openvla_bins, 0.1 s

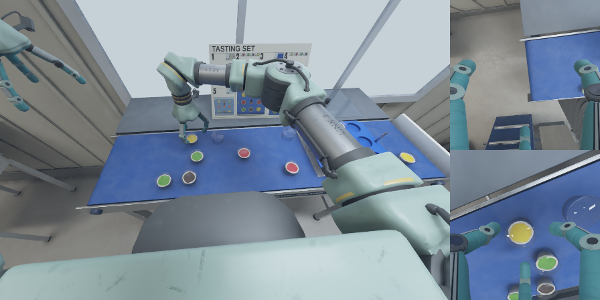R -131 -71 596, 0 58 81, 69 59 -42, 77, tips 0 -47 147, 40 23 147, -40 23 147. L -494 -174 414, -1 58 82, 89 -38 27, 142, tips 0 82 147, 71 -41 147, -71 -41 147. Base. Camera 509, 0 -58 -81

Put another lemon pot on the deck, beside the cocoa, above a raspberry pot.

128 129 129 128 128 128 138 128 128 128 128 128 128 128 128 128 128 128 128 128 128 128 255 128 128 128 128 128 128 128 128 128 128 128 128
